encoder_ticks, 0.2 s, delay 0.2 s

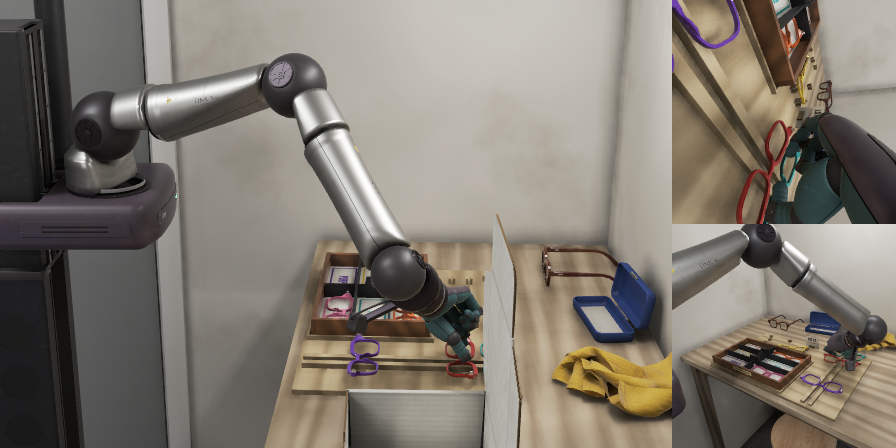R joints 19 75 -31 64 -89 -76 1, 651 -222 33, 59 -1 -80, 5 100 3, 17, tips 17 25 107, 17 70 108, 6 43 74, -10 40 66, -22 39 60. Torso joints 725. Base. Camera 469 -1728 731, -1 95 -31, 100 1 -1
2264,2907,1694,2774,1035,1179,2054,17,17,25,107,17,70,108,6,43,74,-10,40,66,-22,39,60,725,0,0,2048

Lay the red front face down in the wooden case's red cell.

2271,2930,1701,2759,1042,1184,2044,8,18,30,107,18,62,108,6,44,74,-10,40,65,-22,39,60,725,0,0,2048
